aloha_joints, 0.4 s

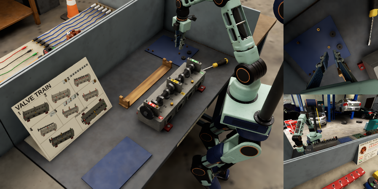R joints 33 34 -9 93 6 54 -101, 438 -330 86, -1 1 -100, -84 53 1, 21. Torso joints 355. Base. Camera 159 1109 1140, 24 -65 -72, -94 -34 0
[0.572, 0.595, -0.150, 1.628, 0.106, 0.942, -1.766, 0.15, 0.355, 0.000, 0.000, 0.000]

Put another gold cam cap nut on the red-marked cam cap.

[0.617, 0.652, -0.125, 1.631, 0.103, 0.871, -1.865, 0.15, 0.355, 0.000, 0.000, 0.000]
